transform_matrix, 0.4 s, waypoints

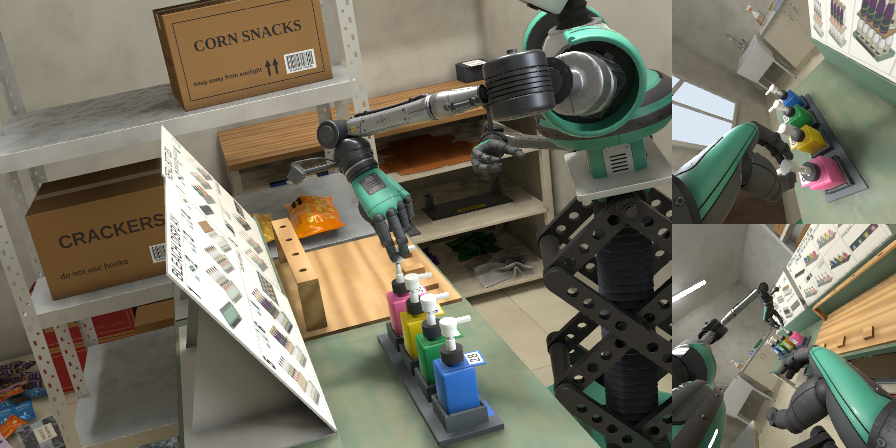R 197 -6 183, -59 80 -1, 81 59 -1, 51, tips 15 14 124, 24 80 126, 6 80 125, -10 40 66, -21 39 60. L 401 448 189, -20 -9 -98, 48 -88 -1, 16, tips 15 -30 124, 24 -60 125, 7 -62 125, -10 -42 56, -22 -42 51. Base. Camera 200 1676 707, 22 -91 -34, -97 -17 -17
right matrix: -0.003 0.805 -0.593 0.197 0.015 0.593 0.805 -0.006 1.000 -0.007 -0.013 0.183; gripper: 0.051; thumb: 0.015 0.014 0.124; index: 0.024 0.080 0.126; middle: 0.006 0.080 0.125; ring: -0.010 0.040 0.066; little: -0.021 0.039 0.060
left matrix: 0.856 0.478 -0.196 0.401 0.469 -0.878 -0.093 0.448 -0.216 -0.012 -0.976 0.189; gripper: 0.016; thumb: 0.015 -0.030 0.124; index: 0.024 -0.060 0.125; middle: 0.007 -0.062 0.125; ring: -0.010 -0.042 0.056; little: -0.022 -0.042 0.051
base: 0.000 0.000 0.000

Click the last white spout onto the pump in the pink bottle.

right matrix: -0.007 0.807 -0.590 0.197 0.020 0.590 0.807 -0.005 1.000 -0.006 -0.020 0.183; thumb: 0.015 0.013 0.124; middle: 0.006 0.079 0.125
left matrix: 0.864 0.471 -0.179 0.402 0.467 -0.882 -0.065 0.447 -0.188 -0.027 -0.982 0.180; gripper: 0.002; thumb: 0.016 -0.043 0.121; index: 0.023 -0.054 0.123; middle: 0.006 -0.055 0.122; ring: -0.011 -0.043 0.056; little: -0.021 -0.041 0.051
